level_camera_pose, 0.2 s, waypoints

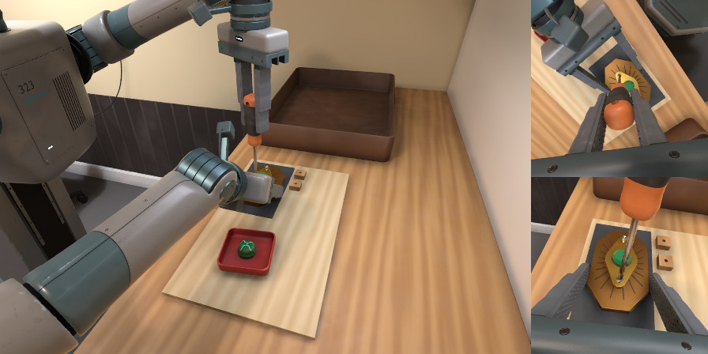R -28 427 561, 24 63 74, 95 0 -31, 88. L -26 268 557, 0 100 0, -66 0 75, 33. Base. Camera 1256, -1 58 81, 100 2 0
R493607390524563574595500469088 L493567389500600500434500575033 B500500500

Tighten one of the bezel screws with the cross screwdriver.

R493607390524563574595500469077 L494568389500600501491499600000
